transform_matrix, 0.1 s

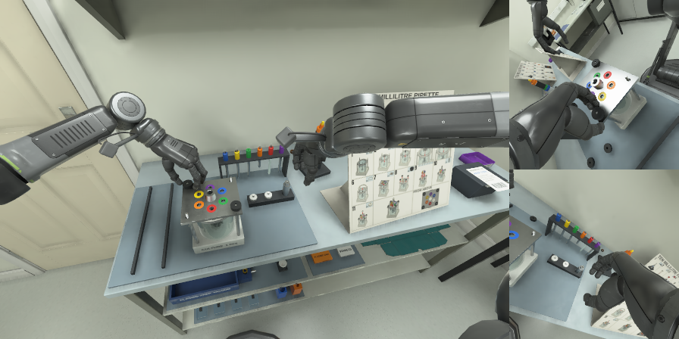R 415 -220 1053, 0 0 -100, 100 -9 0, 40, tips 15 19 124, 24 74 125, 7 74 125, -10 40 66, -21 39 60. L 503 75 994, 0 0 -100, 35 94 0, 34, tips 15 -22 125, 24 -71 126, 6 -72 125, -10 -40 66, -21 -40 59. Base. Head -13 41. Camera 91 -20 1402, 71 -16 -68, -22 -98 1
right matrix: 0.090 0.996 -0.002 0.415 0.996 -0.090 0.001 -0.220 0.000 -0.002 -1.000 1.053; gripper: 0.040; thumb: 0.015 0.019 0.124; index: 0.024 0.074 0.125; middle: 0.007 0.074 0.125; ring: -0.010 0.040 0.066; little: -0.021 0.039 0.060
left matrix: -0.936 0.353 -0.002 0.503 0.353 0.936 -0.005 0.075 0.000 -0.005 -1.000 0.994; gripper: 0.034; thumb: 0.015 -0.022 0.125; index: 0.024 -0.071 0.126; middle: 0.006 -0.072 0.125; ring: -0.010 -0.040 0.066; little: -0.021 -0.040 0.059
base: 0.000 0.000 0.000
head: -0.220 0.721

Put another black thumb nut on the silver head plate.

right matrix: 0.090 0.996 -0.001 0.415 0.996 -0.090 0.000 -0.219 -0.001 -0.001 -1.000 1.054; gripper: 0.041; middle: 0.007 0.075 0.125
left matrix: -0.997 -0.072 0.000 0.502 -0.072 0.997 -0.007 0.076 0.000 -0.007 -1.000 0.995; gripper: 0.035; little: -0.021 -0.039 0.060
head: -0.217 0.721
